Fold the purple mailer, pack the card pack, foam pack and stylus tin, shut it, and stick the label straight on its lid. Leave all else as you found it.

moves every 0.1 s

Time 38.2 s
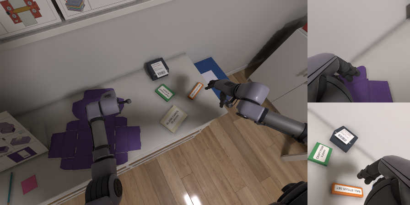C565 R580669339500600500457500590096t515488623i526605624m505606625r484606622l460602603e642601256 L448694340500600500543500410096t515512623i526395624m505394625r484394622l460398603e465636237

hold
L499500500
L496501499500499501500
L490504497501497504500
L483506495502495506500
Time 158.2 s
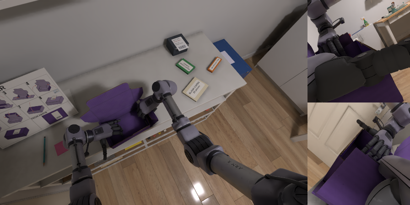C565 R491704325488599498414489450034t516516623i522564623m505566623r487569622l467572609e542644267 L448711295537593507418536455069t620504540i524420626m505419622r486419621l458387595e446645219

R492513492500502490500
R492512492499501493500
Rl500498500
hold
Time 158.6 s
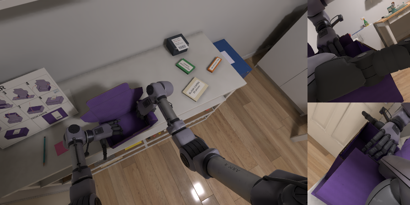C565 R491705325497600503414499450036t516515623i522564623m505566623r487569622l467571609e538644264 L448711295537593507418536455069t620504540i524420626m505419622r486419621l458387595e446645219

hold
Rt502536491l500498500
R493509493495501500500t502535492i500494498
R493508492494501501500
R493507493494502502500m500500501
R493506493494502502500t502534493i500495499l500498500
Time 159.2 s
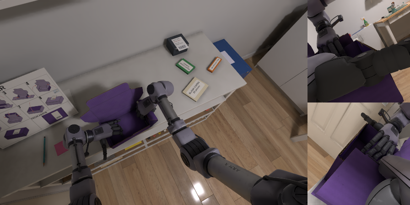C565 R491704324495600502414497450035t516515623i522564623m505566623r487569622l467570609e539644265 L448711295537593507418536455069t620503540i524420626m505419622r486419621l458387595e446645219

R492506492494501502500
R492505492t502533493
R493505493494501501500t502532494i500497499m500501500
R493506493t501530494
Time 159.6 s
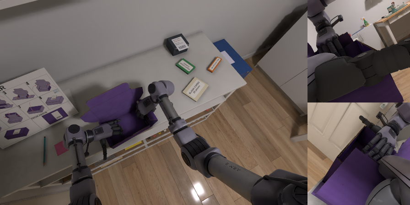C565 R490703324493600500414494449035t516515623i522563623m505567624r487569622l467569609e539644265 L448711295537593507418536455069t620504540i524420626m505419622r486419621l458387595e446645219

Rt501529495i500499500
Rm500501500
hold
Rt502533493i500497499m500499500
R494507494496502500500t502536491i500495498m500498499
Rt502537491
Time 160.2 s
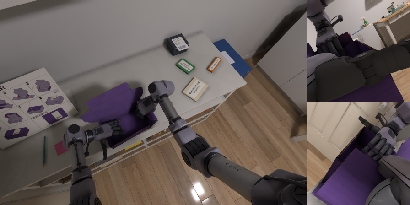C565 R490703324493600500414493450035t516515623i522562623m505567624r487569622l467569609e540644265 L448711295537593507418536455069t620504540i524420626m505419622r486419621l458387595e446645219

R494508493
R494509493496501499500
hold
hold
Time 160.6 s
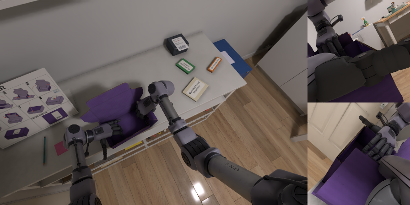C565 R490703324493600500414494450034t516516623i522562623m505566623r487569622l467569609e539644265 L448711295537593507418536455069t620503540i524420626m505419622r486419621l458387595e446645219

R494509493496502499500
hold
R494510493496501499500
hold
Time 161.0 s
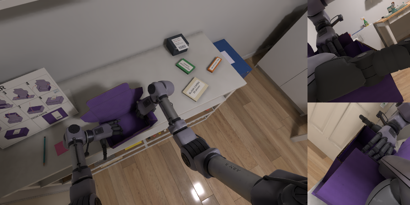C565 R490704324494600501414495450034t516515623i522562623m505566623r487569622l467569609e539644265 L448711295537593507418536455069t620504540i524420626m505419622r486419621l458387595e446645219

hold
R494510493
R494510494495501500500
R495509494494501502500
R495509494493502504500
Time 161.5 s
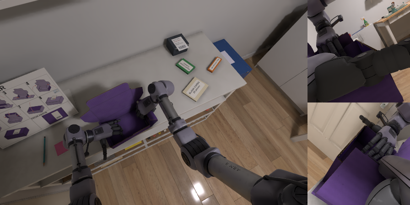C565 R490704324493600500414494450034t516516623i522562623m505566623r487569622l467569609e540644265 L448711295537593507418536455070t620504540i524420626m505419622r486419621l458387595e446645219

R495509494492502505500
R496508494492501505500
R496508494492501506500
R495508494492501506500
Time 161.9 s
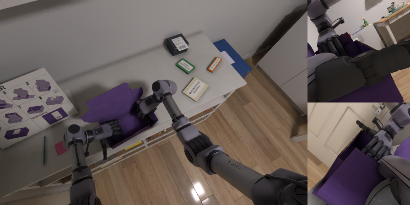C565 R490704324485599495415485450034t516516623i522563623m505566623r487569622l467571610e543644268 L448711295537593507418536455069t620503540i524420626m505419622r486419621l458387595e446645219

R496507494492501505500
R495507494493501505500l500498500
R495507494494502504500l500498500
R494508493496502499500l500498500
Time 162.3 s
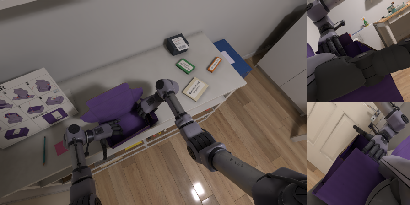C565 R491704325479597491416477451034t516516623i522563623m505566623r487569622l467573610e545643270 L448711295537593507418536455069t620504540i524420626m505419622r486419621l458387595e446645219

R493509493499501494500l500499500
R493510492501501491500
R492511492502502490500
R492512492501501490500
